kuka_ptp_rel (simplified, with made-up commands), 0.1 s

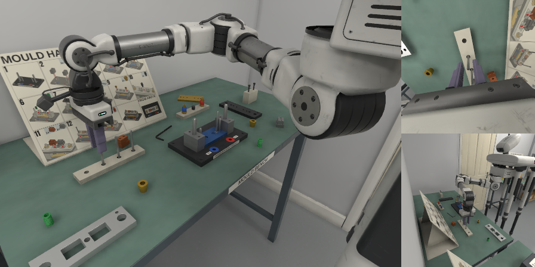R joints 26 97 -92 107 -83 86 -13, 672 221 76, -1 0 -100, 100 5 -1, 22. Torso joints 673. Base. Camera 138 403 418, 60 -62 -51, -70 -71 4

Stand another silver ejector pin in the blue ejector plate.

PTP_REL {A1 0.09, A2 -0.01, A3 -0.02, A4 0.12, A5 -0.03, A6 -0.03, A7 0.03}
